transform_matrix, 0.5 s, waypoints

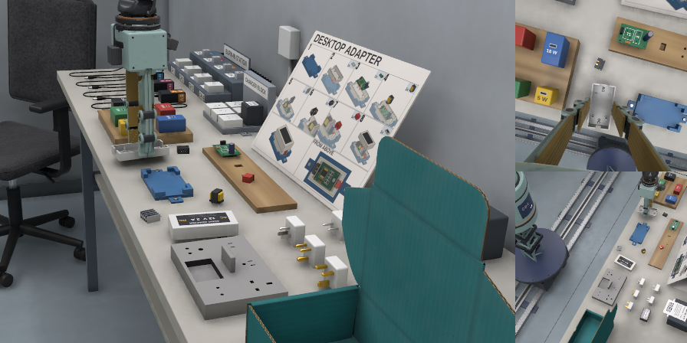R 790 309 45, 0 0 -100, 12 -99 0, 55. Camera 493 -1105 525, 35 87 -35, 93 -36 4
matrix: 0.993 0.115 0.003 0.790 0.115 -0.993 0.001 0.309 0.003 0.000 -1.000 0.045; gripper: 0.055

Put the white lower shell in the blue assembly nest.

matrix: 0.750 0.662 -0.005 0.798 0.662 -0.750 -0.002 0.243 -0.005 -0.002 -1.000 0.065; gripper: 0.050
